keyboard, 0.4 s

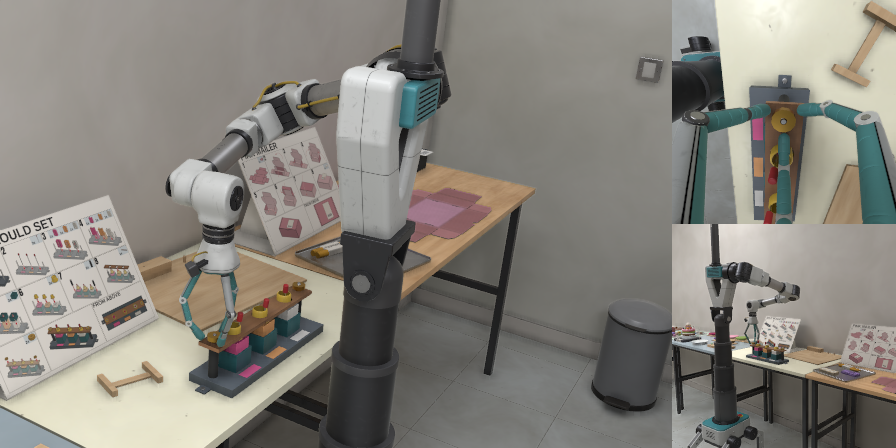R -169 795 1444, 0 100 0, -55 0 84, 38, tips 0 -25 200, 22 12 199, -22 13 200. Base. Camera 1705, 3 35 94, 100 -9 0

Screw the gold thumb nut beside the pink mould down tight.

> d1 q44
